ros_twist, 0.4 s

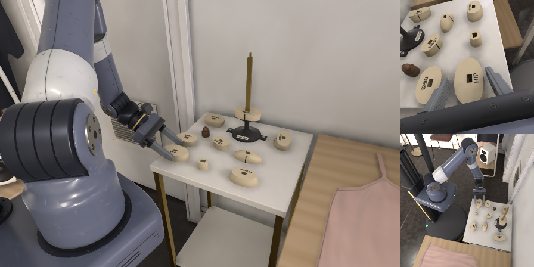R 401 129 26, 31 -71 -63, -91 -40 1, 69. Base. Camera -46 -388 507, 63 57 -54, 64 -76 -5

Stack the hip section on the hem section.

twist: {linear: {x: 0.003, y: -0.009, z: -0.013}, angular: {x: 0.00, y: 0.00, z: 0.00}}
gripper: {position: 0.068}
cmd_vel: {linear: {x: 0.000, y: 0.000}, angular: {z: 0.000}}
